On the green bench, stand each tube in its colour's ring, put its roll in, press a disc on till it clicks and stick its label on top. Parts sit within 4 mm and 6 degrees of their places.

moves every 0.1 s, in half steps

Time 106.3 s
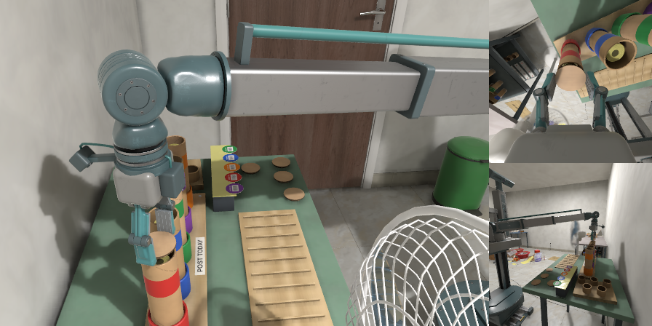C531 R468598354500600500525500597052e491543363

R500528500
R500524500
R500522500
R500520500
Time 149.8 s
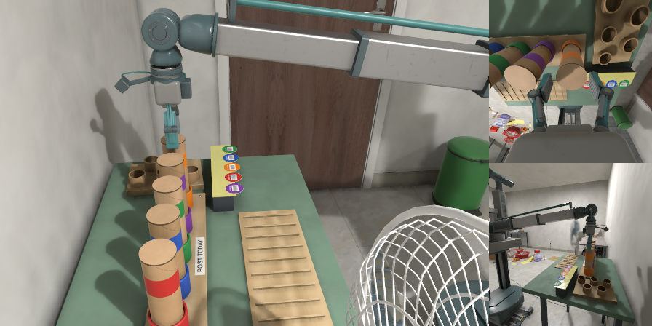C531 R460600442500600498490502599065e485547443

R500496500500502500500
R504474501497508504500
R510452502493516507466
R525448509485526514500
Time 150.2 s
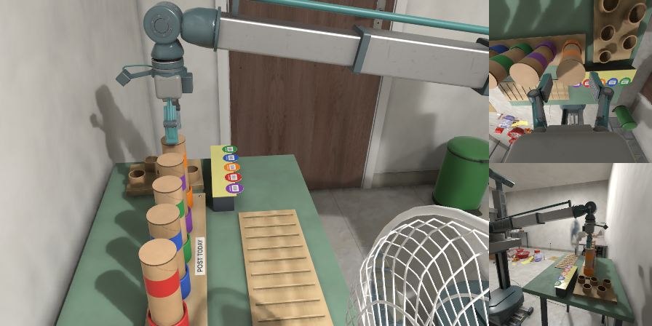C531 R461596442498600496495504600065e486544444

R542462514479534516500
R555488520476538518500
R561508521476540520500
R561522521476540520500
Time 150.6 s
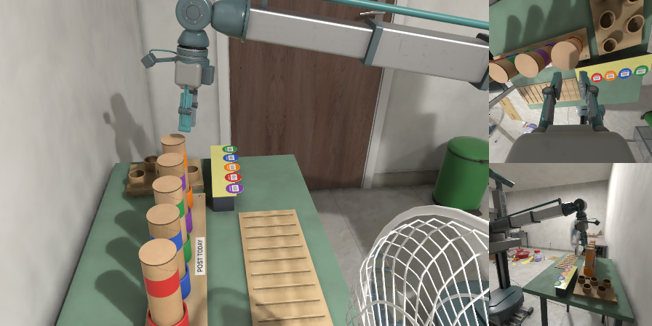C531 R469594445486598485515517597031e500541452

R559528521476540520500
R557534521476540520500
R556536518476540520500
R555538520476540520500
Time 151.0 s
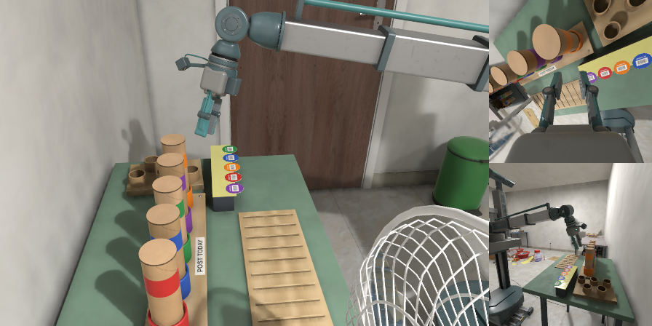C531 R478599448471593477534532589031e518549459

R553538522476540520500
R553540520476540520500
R551542520476540520500
R551542520476540520500
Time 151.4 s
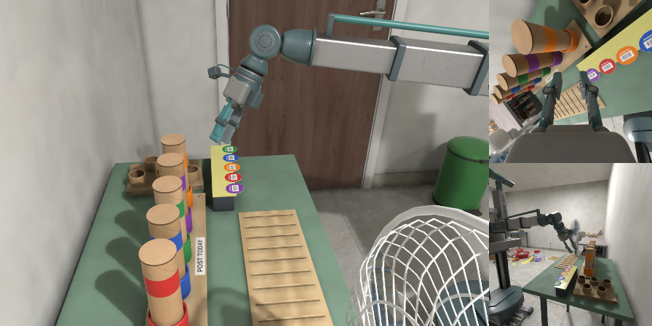C531 R487606452455585473548548574031e535558464

R549544521476540520500
R549546519476540520500
R547546521478540520500
R547548521476540520500
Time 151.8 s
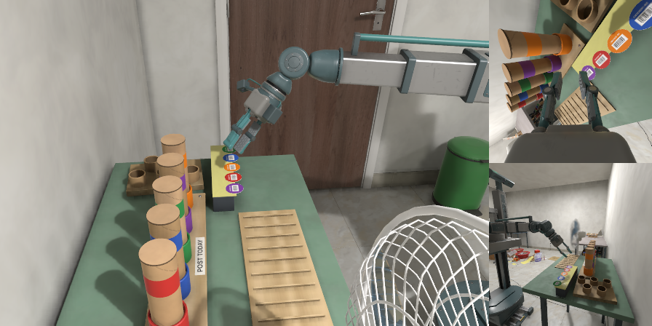C531 R494612454442577474555561557031e552569466

R545548520476540520500
R545550520476540520500
R543552520478540520500
R539554519478540520500
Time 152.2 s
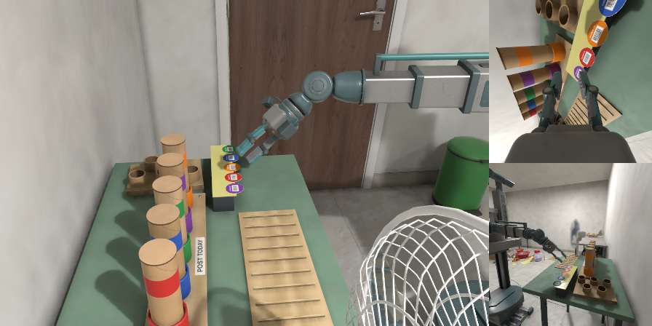C531 R502621458427565480558575532031e567581467

R533556518476540520500
R519558516476540518500
R506556513478536518500
R499540508485526514500
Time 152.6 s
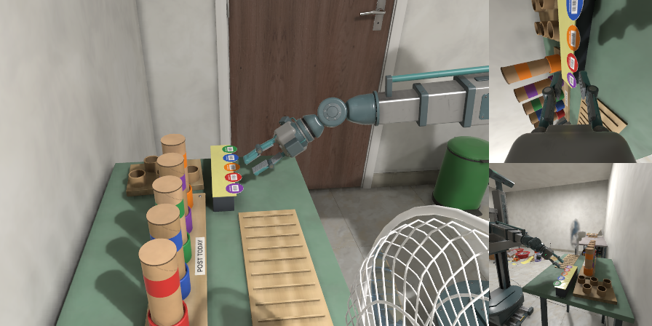C531 R505631461417554489554584509031e576594464

hold
R500506502498506502500
hold
hold
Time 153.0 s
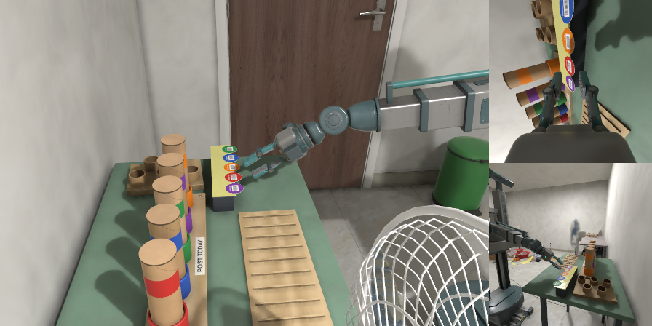C531 R505632461415553492553585505031e577598463

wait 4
R498502500
hold
hold
R500502500
hold
hold
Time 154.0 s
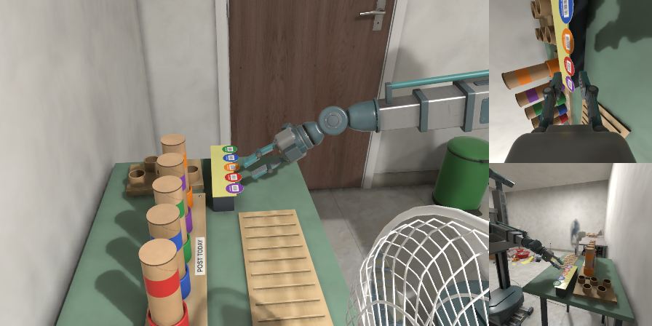C531 R504633461416553492553585505031e577598463

R482512499
R464522497
R454528498
R460524497
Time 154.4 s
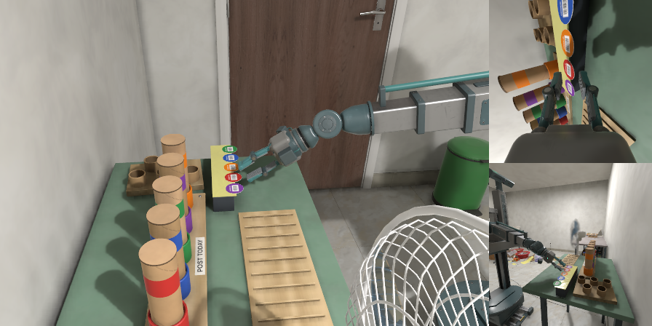C531 R500635461416553492553585505031e573600463

R476514498
hold
hold
R500500500500500500470
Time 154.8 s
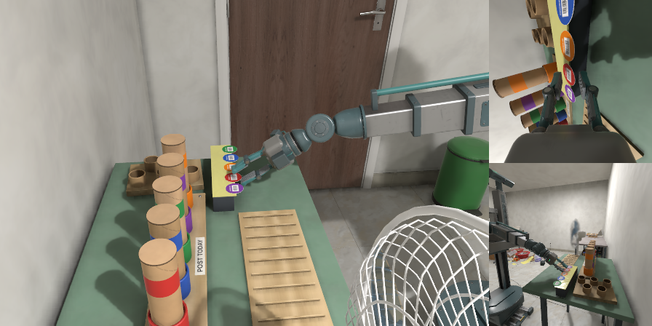C531 R497637461416553492553585505031e569602463

hold
hold
hold
hold
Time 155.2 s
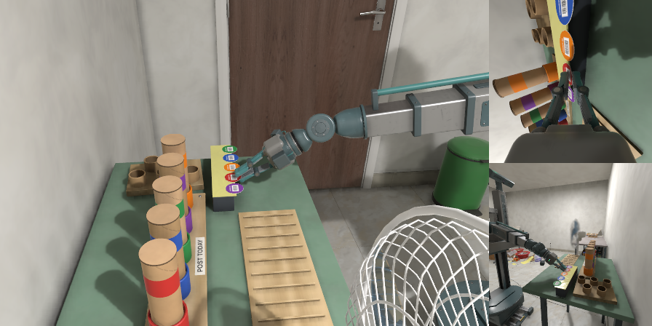C531 R497637461416553492553585505000e570602463

hold
hold
hold
R498502500500500498500
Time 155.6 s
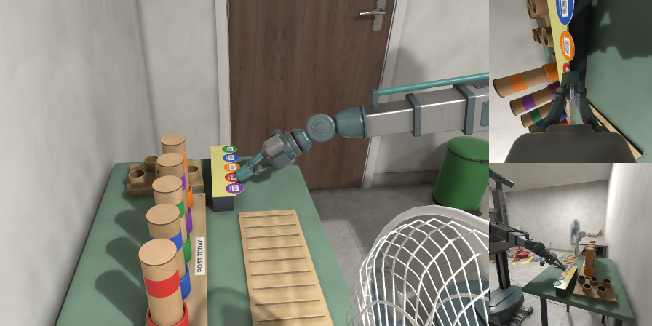C531 R497637461416553492553585505000e570602463

R496500499501500484500
R494498499501500470500
R492498499504500458500
R492498499504500454500
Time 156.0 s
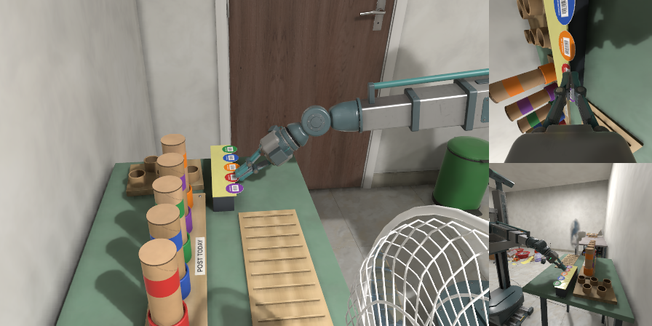C531 R497636461423564493563577506000e565596462

R492498499505500452500
R492498499503500452500
R492500499503500450500
R492500499503500450500
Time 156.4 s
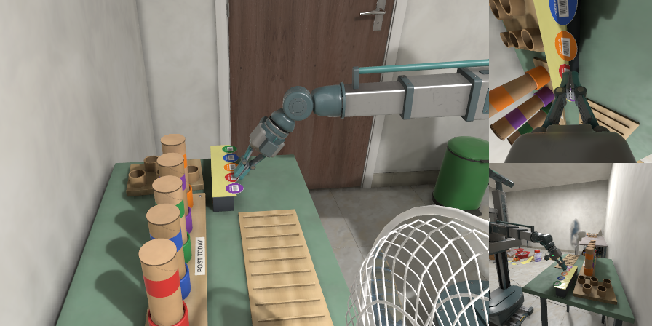C531 R496636461443582495582557508000e553587462

R492500499503500450500
R492502499503500452500
R492502499505500452500
R492502499505500452500
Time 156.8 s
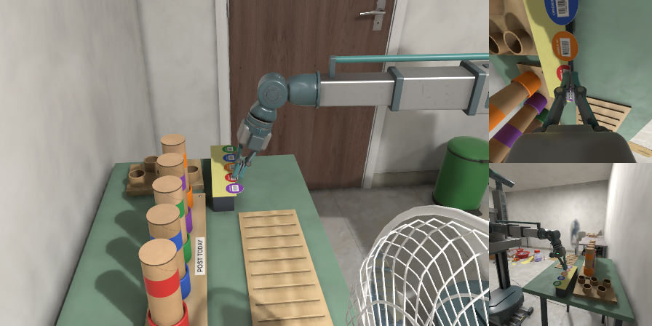C531 R495635460468595497594532509000e538580461

R492502499505500450500
R492502499505500452500
R494494499502500466500
R496488499
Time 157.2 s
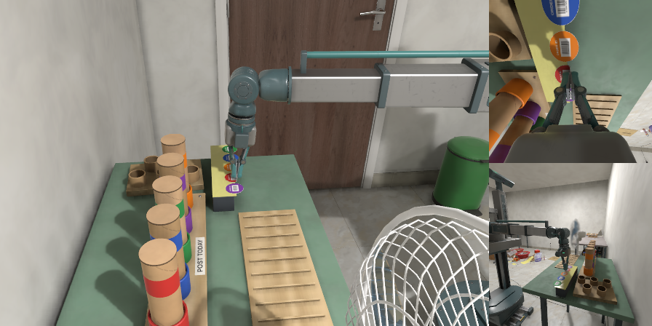C531 R494635460494600500599506509000e522577459

R498486500
hold
hold
hold
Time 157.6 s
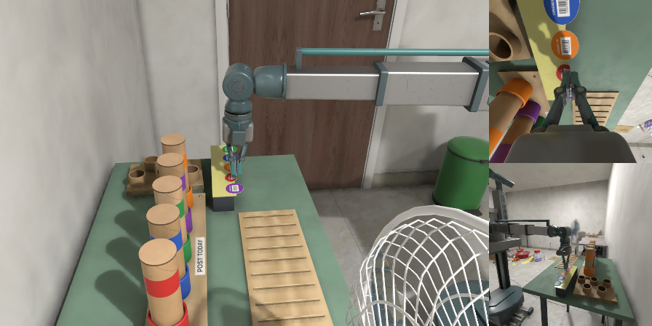C531 R494633460496600499599504509000e521576459

hold
hold
R499462494
R497424485499500504500
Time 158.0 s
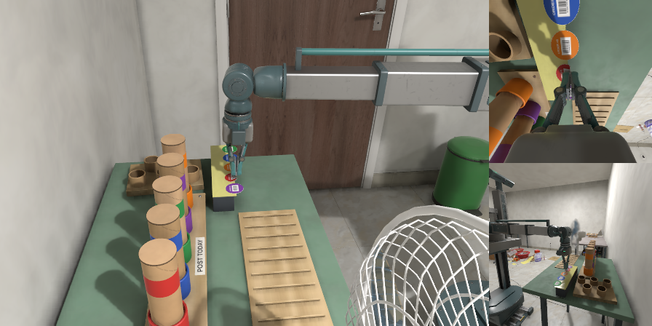C531 R493632460496600499599504509000e521575459

R492390466499500506500
R487382447501500508500
R481388425500500510500
R478394411500500510500
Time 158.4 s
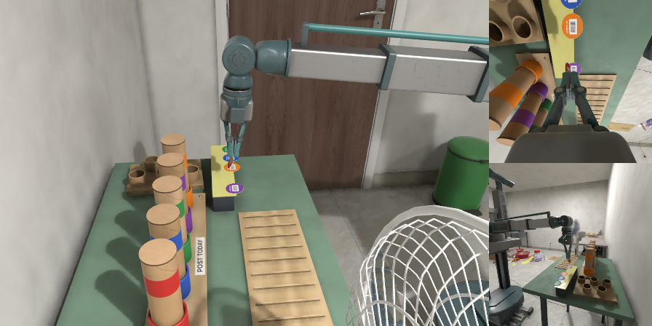C531 R492616455493600499599507509000e521559453

R474404398498500510500
R473412391498500510500
R470422385498500510500
R469428378498500510500
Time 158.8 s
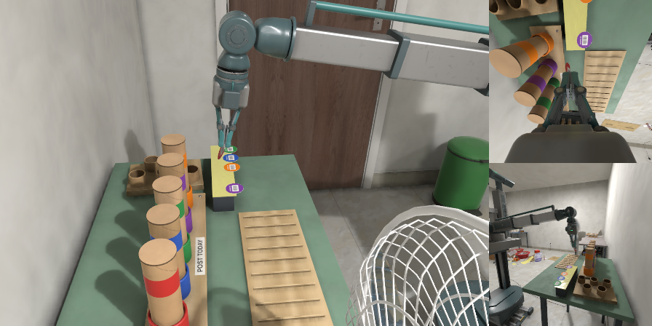C531 R488599436486599499599514509000e520546438

R468436376498500510500
R469444372498500510500
R469450370498500510500
R467458368498500510500
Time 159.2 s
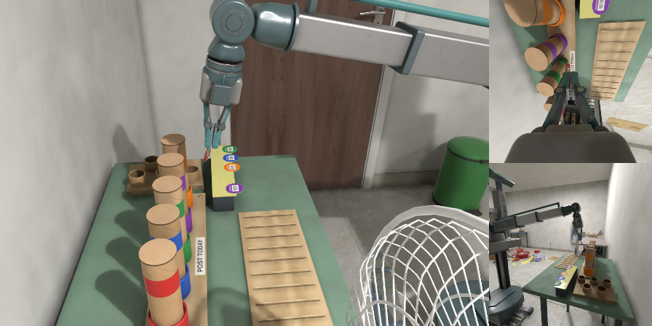C531 R483589415481598498598519509000e518538420

R466464366498500510500
R466470366498500510500
R466476364498500510500
R466482362498500510500
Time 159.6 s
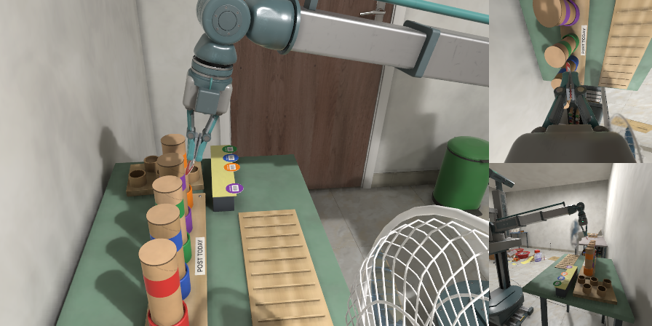C531 R477584393476597498597524509000e515534401

R467492360500500510500
R466500362500500510500
R466512364500500510500
R467524370498498510500
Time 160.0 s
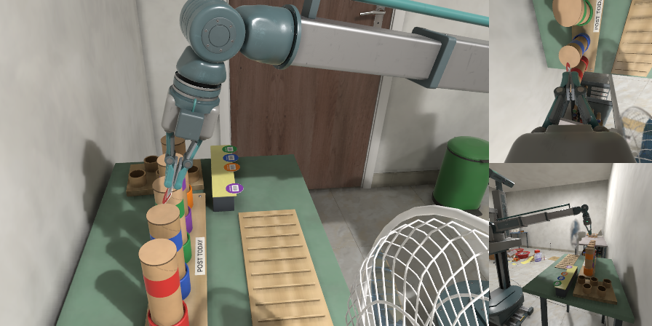C531 R472583371471596498595529509000e512534380

R472540389498498510500
R481552415
R497552451500500490500
R508544477501500472500
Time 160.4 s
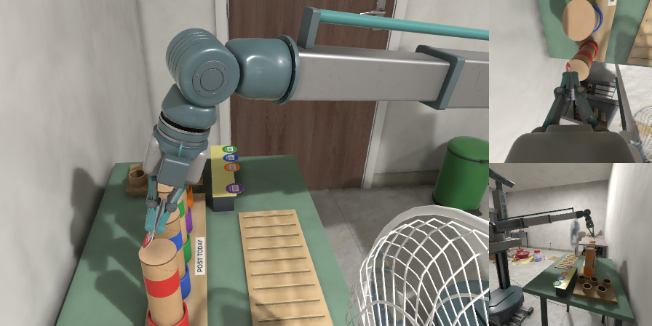C531 R469590355468595497594532509000e510540367

R509534494504500458500
R504526499504500454500
R500516500502500466500
hold
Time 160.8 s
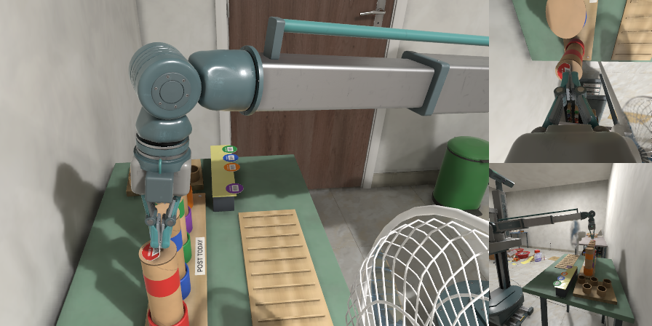C531 R470595354490599499599510510000e498542364

hold
R500500502500500498500
R500500502
hold
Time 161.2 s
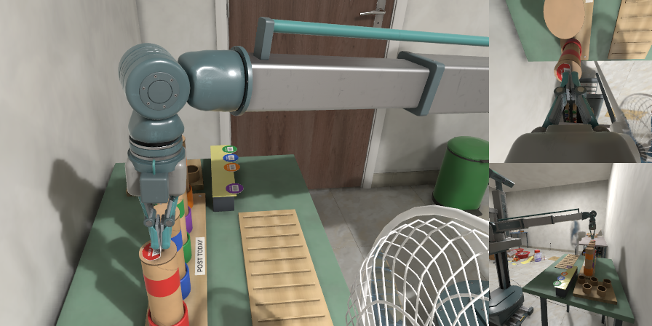C531 R470595354493600499599507510000e496542364

R500502500
R502508500500500498500
R502514500501500496500
R502518502501500494500
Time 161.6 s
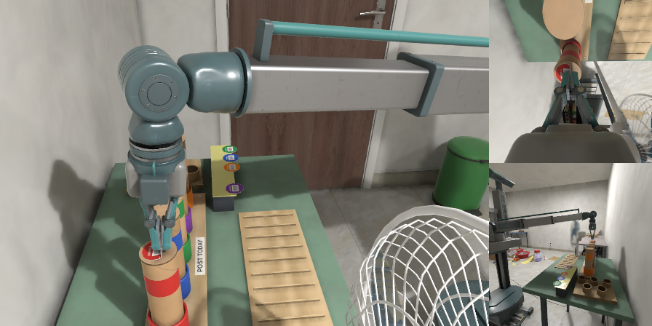C531 R470596354494600499599506510000e496543364

R500518502501500494500
R500516502
R500516500
hold
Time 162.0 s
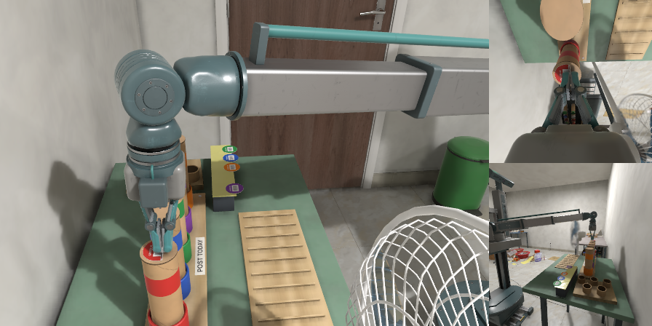C531 R470597354496600500599504510000e495544364

hold
hold
R498514500500500498524
hold
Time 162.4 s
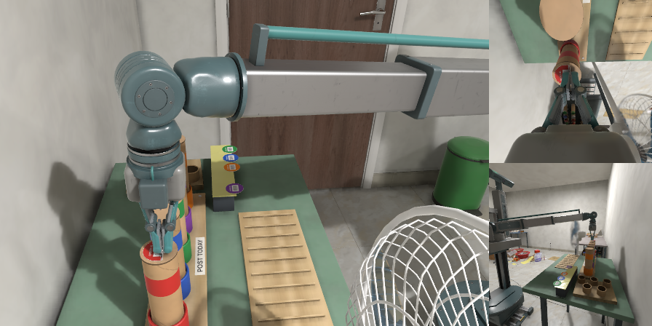C531 R470598354496600500599504510002e495544364

hold
hold
R500506502
hold
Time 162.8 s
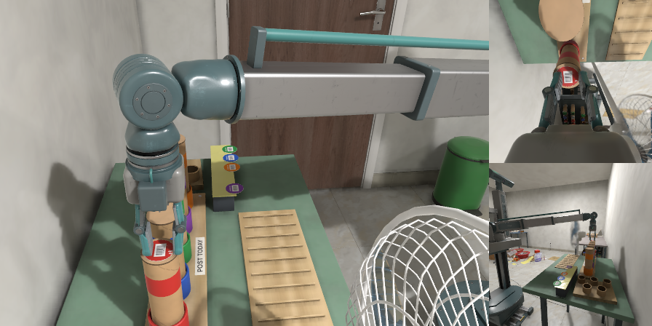C531 R470598354497600500599503510030e494545364

hold
hold
R505478517499500506500
R512454537498500510500
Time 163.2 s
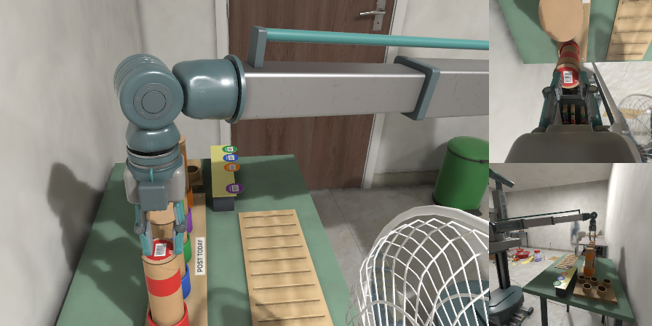C531 R470598355496600500599504510030e495545364

R523450571499500518500
R534466602498500522500
R539496621497500526500
R542512628497500526500
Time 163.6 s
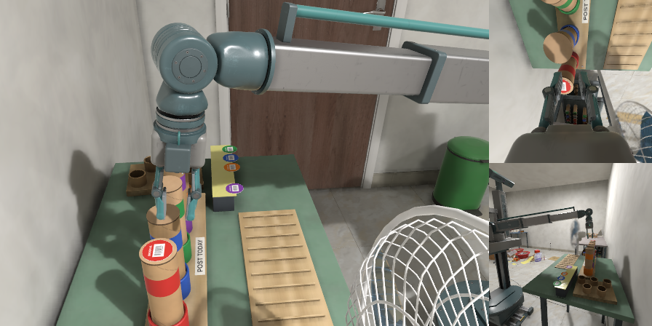C531 R474592369485599498598515510030e506540378

R541520630497500526500
R541526630499500526500
R539530629499500526500
R539532629499500526500
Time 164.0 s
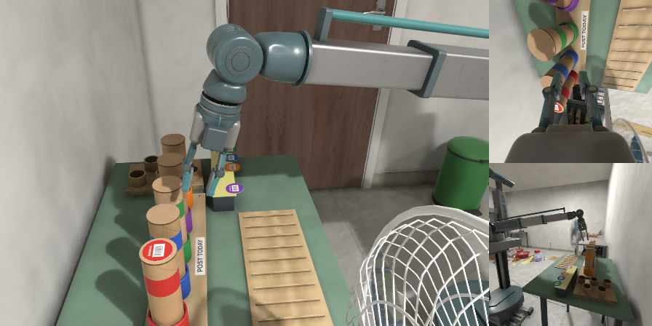C531 R481596390471596497595529509030e521545399

R540534627497500526500
R540536627497500528500
R540538627497500528500
R538538627499502526500
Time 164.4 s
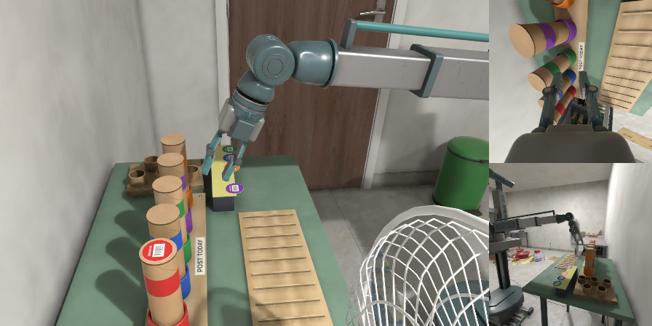C531 R487602411457590495590544509030e536553418

R538540627499502526500
R536542627499500526500
R538544627499500526500
R536544627497500526500
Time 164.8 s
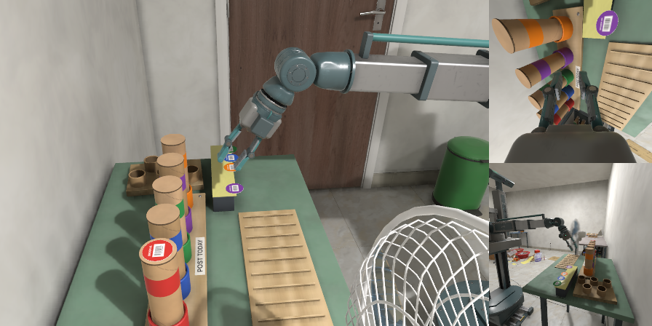C531 R493608432444583494582556508030e549563437

R536544625497500526500
R534546624497500526500
R534548624499500528500
R532550626499502526500
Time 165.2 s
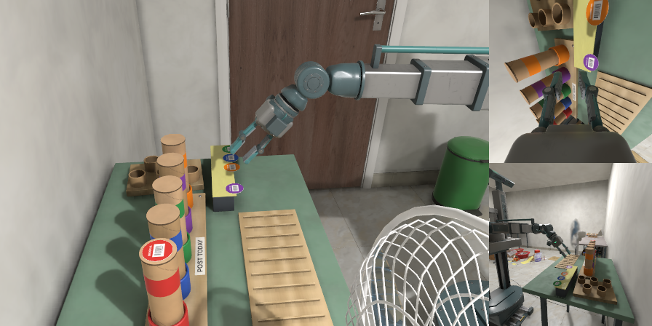C531 R498616452432573493573568507030e562574455

R530550625499502526500
R526552625497502526500
R523554620497500526500
R516554613498500524500
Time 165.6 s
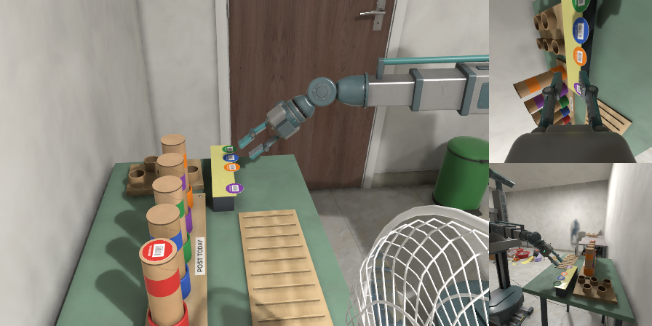C531 R502624472422562492562578506030e571587473

R505550592500500520500
R495544570501502516500
R492530543500502510500
R494518521
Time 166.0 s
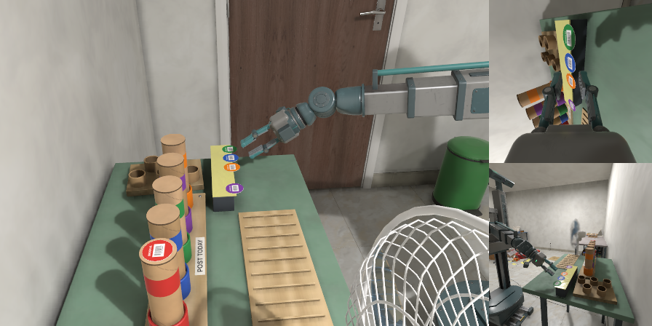C531 R502632485416554492553584505030e574597483

R497506508500500502500
hold
hold
hold
R482512497
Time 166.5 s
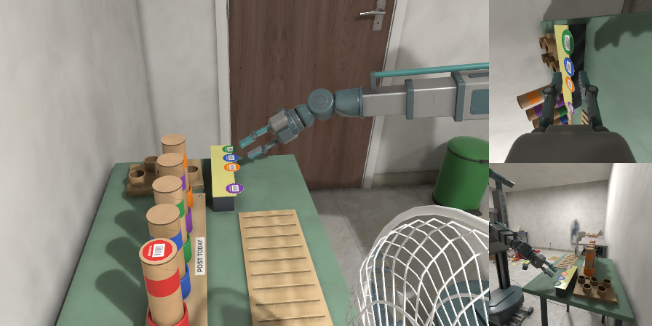C531 R502633486416553492553585505030e574598484

R464522495
R456528496
R460524497
R476516498
